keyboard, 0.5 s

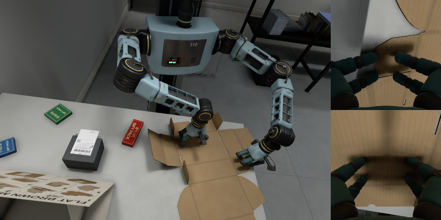R 207 755 480, 0 100 0, -98 0 -22, 69, tips 19 -42 129, 19 43 129, -19 43 129, -19 -43 129. L 442 772 388, -27 96 -6, -94 -27 -21, 23, tips 19 20 109, 19 -20 109, -19 -20 109, -19 19 109. Base. Camera 770, 8 75 66, 99 -11 0

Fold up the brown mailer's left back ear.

R> x3 thumb 0 -1 1 L> a18 r43 s4 x11 middle 0 1 0
